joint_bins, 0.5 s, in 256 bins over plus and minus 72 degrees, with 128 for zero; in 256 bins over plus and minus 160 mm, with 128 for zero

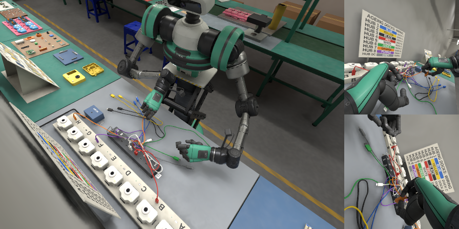R joints 42 18 -70 124 -12 -102 35, 412 12 107, 36 -35 -86, 88 44 19, 0, tips 17 34 107, 19 53 110, 6 45 62, -10 42 56, -22 42 51. L joints 11 37 5 88 114 -81 -25, 438 231 115, -28 -83 -48, -82 46 -33, 14, tips 17 -27 107, 17 -67 108, 6 -43 75, -10 -40 66, -21 -39 59. Torso joints 274. Base. Camera 860 415 796, -58 -34 -74, -56 83 6

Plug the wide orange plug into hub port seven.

133 115 156 94 136 130 148 2 128 128 128 128 128 128 128 128 128 128 128 128 128 128 128 112 150 127 166 84 160 171 37 128 128 128 128 128 128 128 128 128 128 128 128 128 128 128 128 128 128 128
